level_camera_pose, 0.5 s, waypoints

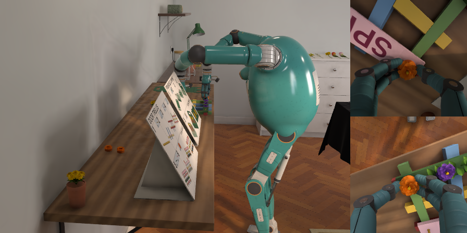R 204 542 2427, 0 100 1, -38 1 -92, 21, tips 0 -20 145, 12 18 146, -12 17 146. L 31 541 2170, 0 100 0, 49 0 -87, 21, tips 0 20 145, 12 -19 146, -12 -19 146. Base. Camera 582, 0 27 96, 100 -1 0
R551635857500600501462501408021t500500500i500500500m500500500 L508635792500600500549500413021t500500500i500500500m500500500 B500500500

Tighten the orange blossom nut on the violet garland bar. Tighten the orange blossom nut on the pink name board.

R551635857501600502464502407030t500495501i500505500m500505500 L508635792500600500551500414030t500505500i500495500m500495500
